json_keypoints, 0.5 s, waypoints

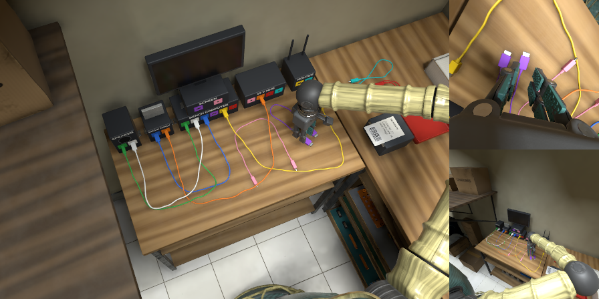R 661 -319 56, -9 -4 -100, -43 90 1, 28. Camera 206 136 1320, 36 -13 -92, -36 -93 -1
{"arm": {"points": [671.7, -314.7, 175.1, 671.7, -340.7, 55.5, 650.8, -297.3, 55.7]}}

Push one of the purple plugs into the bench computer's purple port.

{"arm": {"points": [674.9, -318.5, 139.2, 674.8, -344.5, 19.6, 654.0, -301.2, 19.9]}}
